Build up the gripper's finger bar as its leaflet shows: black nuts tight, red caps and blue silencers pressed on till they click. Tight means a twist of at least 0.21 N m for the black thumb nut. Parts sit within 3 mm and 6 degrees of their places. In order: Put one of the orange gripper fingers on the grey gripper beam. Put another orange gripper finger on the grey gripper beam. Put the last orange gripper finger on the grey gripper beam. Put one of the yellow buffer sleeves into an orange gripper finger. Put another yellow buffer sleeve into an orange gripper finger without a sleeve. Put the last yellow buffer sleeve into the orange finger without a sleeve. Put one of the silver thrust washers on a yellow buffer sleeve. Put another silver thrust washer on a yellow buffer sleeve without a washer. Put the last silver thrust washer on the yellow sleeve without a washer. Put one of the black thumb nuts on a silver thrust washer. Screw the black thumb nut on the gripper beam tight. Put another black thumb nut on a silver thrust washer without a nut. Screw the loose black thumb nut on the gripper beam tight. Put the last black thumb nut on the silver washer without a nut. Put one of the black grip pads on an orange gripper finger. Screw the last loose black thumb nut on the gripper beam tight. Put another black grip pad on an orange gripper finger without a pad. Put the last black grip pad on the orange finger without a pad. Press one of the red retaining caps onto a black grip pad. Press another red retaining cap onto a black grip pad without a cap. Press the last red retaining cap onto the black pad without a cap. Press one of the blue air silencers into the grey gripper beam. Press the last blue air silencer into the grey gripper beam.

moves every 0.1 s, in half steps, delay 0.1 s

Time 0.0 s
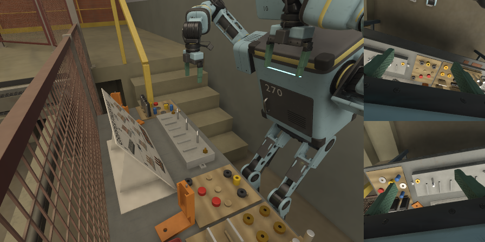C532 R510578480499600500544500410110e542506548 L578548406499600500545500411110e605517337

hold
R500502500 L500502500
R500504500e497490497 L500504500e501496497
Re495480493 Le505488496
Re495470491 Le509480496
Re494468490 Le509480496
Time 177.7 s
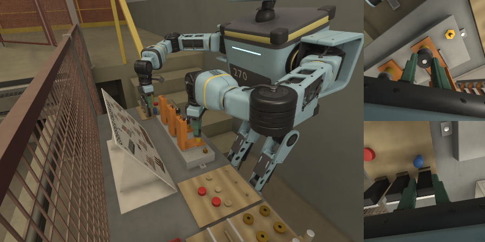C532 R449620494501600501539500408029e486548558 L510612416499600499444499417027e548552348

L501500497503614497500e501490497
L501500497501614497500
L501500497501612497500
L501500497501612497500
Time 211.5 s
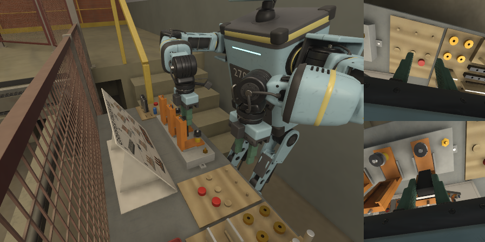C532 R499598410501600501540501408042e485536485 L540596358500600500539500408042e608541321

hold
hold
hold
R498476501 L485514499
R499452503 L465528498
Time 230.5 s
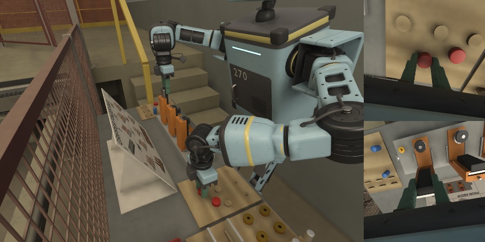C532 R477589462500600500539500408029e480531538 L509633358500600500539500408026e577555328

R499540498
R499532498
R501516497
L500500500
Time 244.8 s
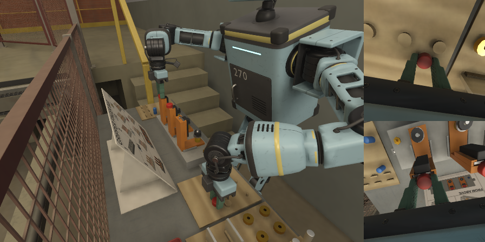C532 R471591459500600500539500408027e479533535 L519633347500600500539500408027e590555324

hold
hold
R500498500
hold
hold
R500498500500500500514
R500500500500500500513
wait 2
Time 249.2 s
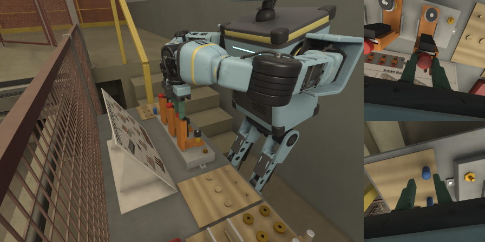C532 R479619507500600500539500408034e500547578 L493588408499600500539500408027e546536351

L500516500
L500500500
hold
hold
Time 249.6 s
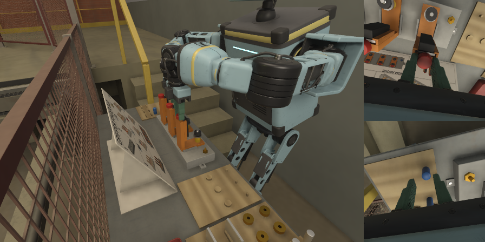C532 R479620506500600500539500408034e500547578 L493588408499600500540500408027e546536351

hold
hold
hold
hold
L499498498
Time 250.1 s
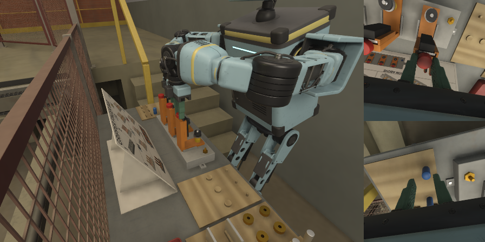C532 R479619506500600500539500408034e500547578 L493588408499600500539500408027e546536351

L499496498
L497496499
L497500499
L497506499
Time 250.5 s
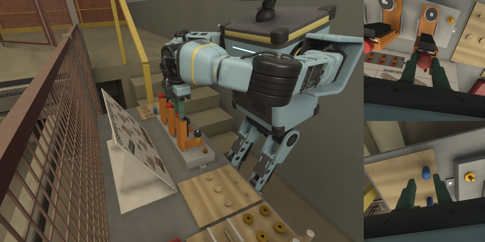C532 R479619507500600500539500408034e500547578 L493587408499600500539500408027e546536351

L499510498
L500512500
L500512500
L500512500
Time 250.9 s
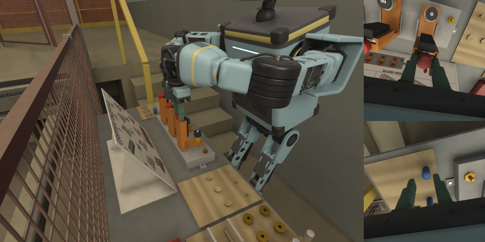C532 R479619506500600500539500408034e500547578 L493590408499600500539500408027e546537351

L500510500
L500512500
L500500500
hold
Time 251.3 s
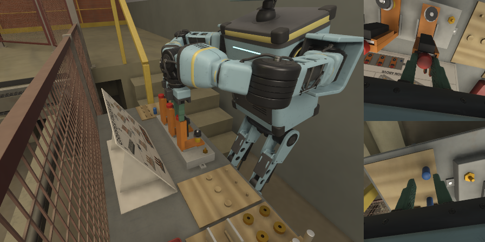C532 R479619507500600500539500408034e500547578 L493590408500600500540500408027e546537351

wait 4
L498498501
hold
L498496501
hold
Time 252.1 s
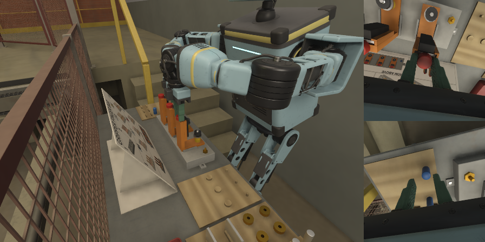C532 R479619506500600500539500408034e500547578 L493590408500600500540500408027e546537351

hold
L498498501500500500515
L498500501500500500513
hold
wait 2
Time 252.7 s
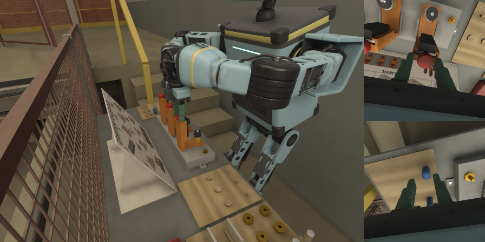C532 R479619507500600500539500408034e500547578 L493590408500600500539500408040e546537351

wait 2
R499524496 L502488499
R495548493 L501474497
R496552495 L506460489
R499542498 L516456479500500500530
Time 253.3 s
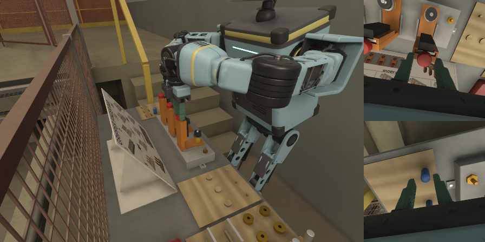C532 R479626506500600501539500408034e498550576 L493586408500600500539500408040e547535351

R502524499 L534472461
R500508500500500500466 L549496443
R500500500 L559512426e568506437
L565518417e580508435
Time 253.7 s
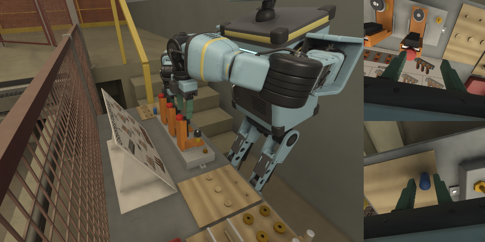C532 R478630506500600500539500408034e498551576 L501582398499600500539500408070e557535341

L568520416e587514437
L567522418e590518444
L567520418e595516451
L569520418e601516457
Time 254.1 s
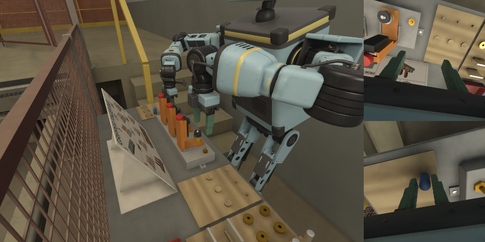C532 R479630506500600500539500408019e498551576 L516586380499600500539500408070e578538328

L569524418e602516465
L567520417
L568520416501500497500
L569522418
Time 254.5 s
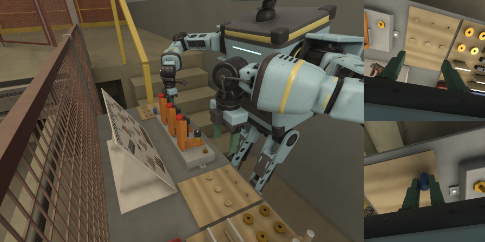C532 R479630506500600500539500408018e498551576 L531591362499600500539501408070e601541322

L567518418
L564518422
L552516439
L535510459
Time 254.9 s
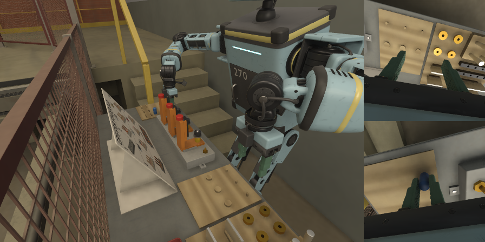C532 R479630506500600500539500408018e498551576 L545595344500600501539501408070e620544322

L516504479
hold
hold
L500500500
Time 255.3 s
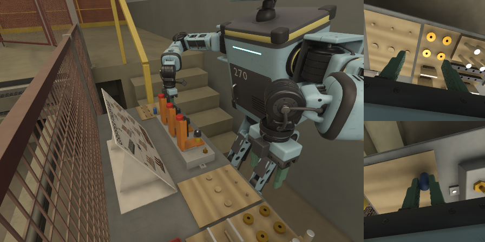C532 R479630506500600500539500408018e498551576 L548596340500600501539501408070e623544322

R500498500
R500484500
R500466500
R501438497
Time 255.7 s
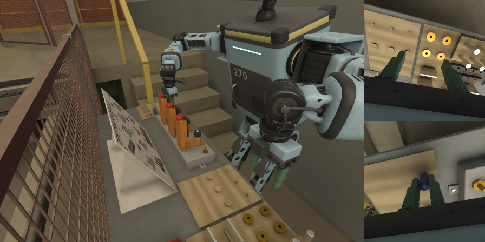C532 R479627506500600500539500408018e499550576 L548596340500600501539501408070e623544322

R505414490
R512406474
R517414455e475466473
R524434433
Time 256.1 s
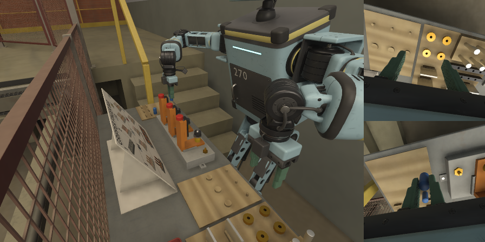C532 R481608500500600500539500408018e497544575 L548596341500600501539501408070e623544322

R530456416
R533478406
R536492403
R537500400e452490398
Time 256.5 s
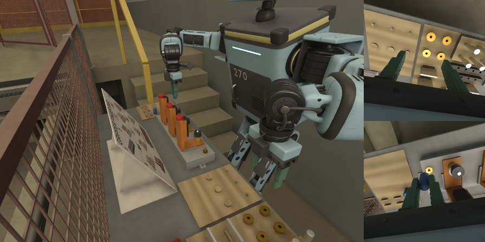C532 R488602480500600501539501408018e485541557 L548596340500600501539500408070e623545322

R536502403
R536500403
R537502400
R535502401
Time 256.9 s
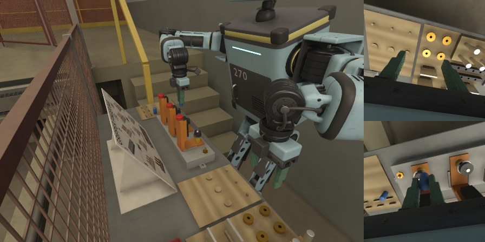C532 R495602459500600501539501408018e478540533 L548596340500600501539500408070e623544322

R535502401e493496391
R535500401e501494392
R535500401e509498394
R537502400
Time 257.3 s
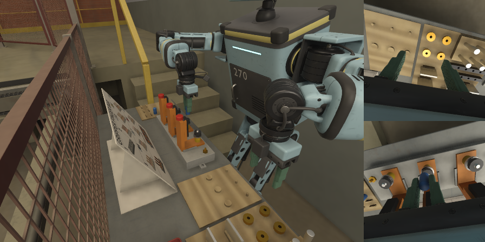C532 R503602437500600501539501408018e478539509 L548596340500600501539500408070e623544322

R537502402
R536500403
R534502404
R533510406e538506410
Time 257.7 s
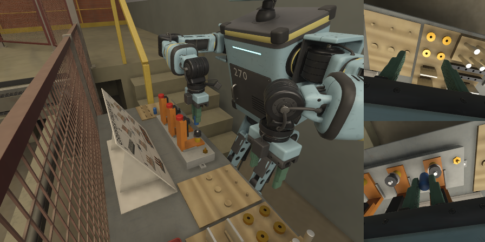C532 R511603416500600501539501408018e484541487 L548596340500600501539500408070e623544322

R531520413e541510418
R522540436e535524440
R512554459e524532463
R504550481
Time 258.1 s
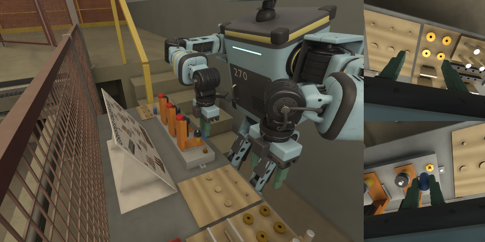C532 R516610401500600501539501408018e492545473 L548596340500600501539501408070e623544322

R500534494
R500518500
hold
hold
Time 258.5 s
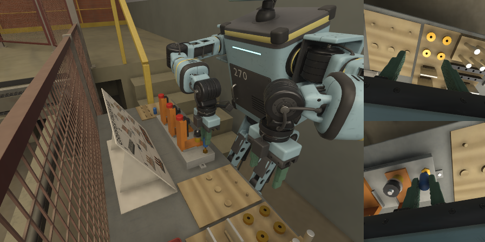C532 R517615400500600500539500408018e492548472 L548596340500600501539501408070e623544322

hold
R499502498
R498504494
R497508493
R499510496
R500512500
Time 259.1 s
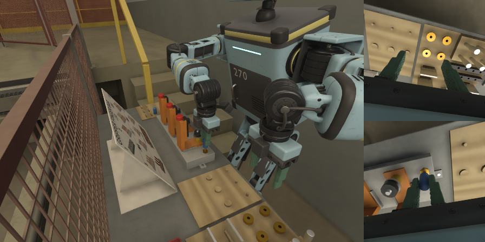C532 R516616399500600500539500408018e493549471 L548596340500600501539501408070e623544322

R500512500
R500512500
R500512500
R500510500
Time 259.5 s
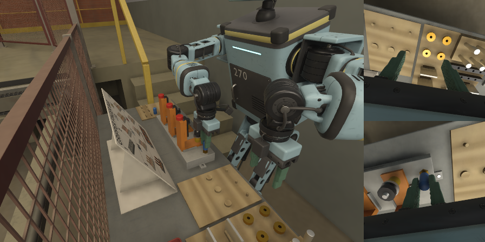C532 R516619399499600500539500408018e493551471 L548596340500600501539501408070e623544322

R500510500
R498510501
R499510498
R499508498
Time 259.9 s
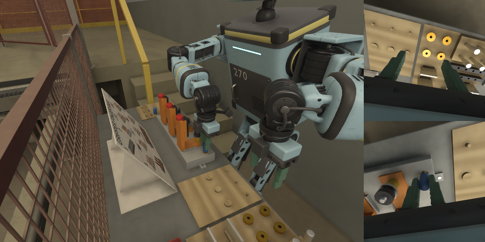C532 R516621399500600500539500408018e493552471 L548596340500600501539501408070e623544322

R500500500
R499500498
hold
hold
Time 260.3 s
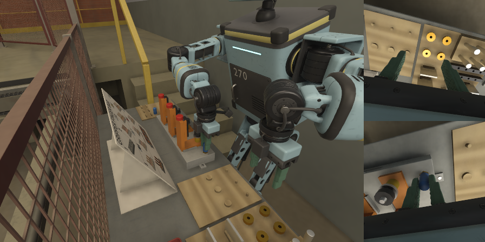C532 R516621399500600501539501408018e493552471 L548596340500600501539501408070e623544322

hold
hold
R497498499
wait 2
R497498499500500500515
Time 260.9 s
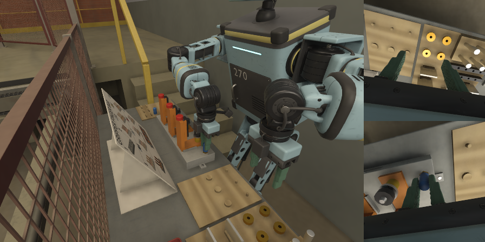C532 R516621399500600500539501408018e493552471 L548596340500600501539501408070e623544322

R497500499500500500514
hold
hold
hold
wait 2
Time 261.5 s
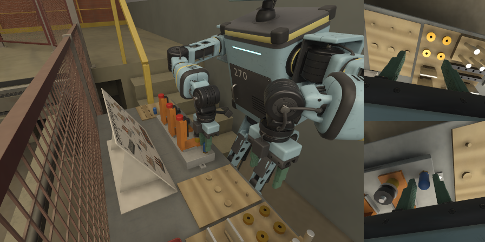C532 R516621399500600500539501408032e493552471 L548596340500600501539501408070e623544322

R500478500
R501450502
R495422510
R490408523
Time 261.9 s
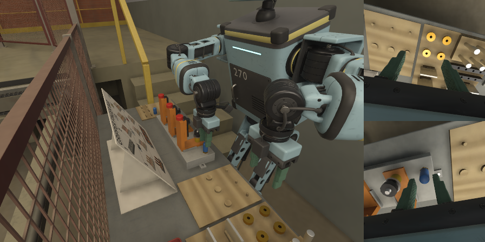C532 R516611400500600500539500408032e492547473 L548596340500600501539501408070e623544322

R479420545e472450545
R468446568e463462566
R458474587e458480585
R456496596e458496597
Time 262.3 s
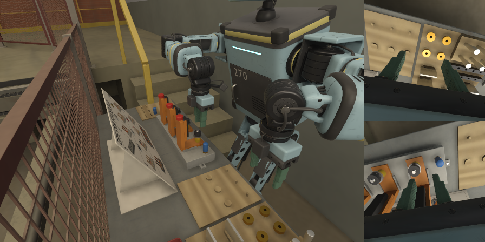C532 R509598414500600500539500408032e484539486 L548596340500600501539501408070e623544322

R453508601e465502604
R454512603e471506608
R455512601e479506607
R453514601e486508608
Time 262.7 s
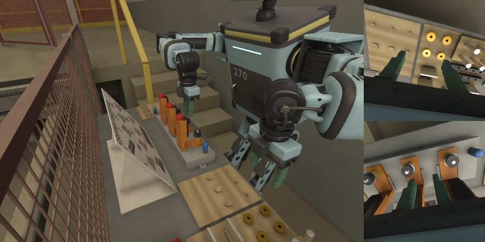C532 R499600436500600500539500408032e478540510 L548596340500600501539501408070e623544322

R453512600e495506609
R453514601e502506611
R453512600500500500500e510506610
R452514598e517508607
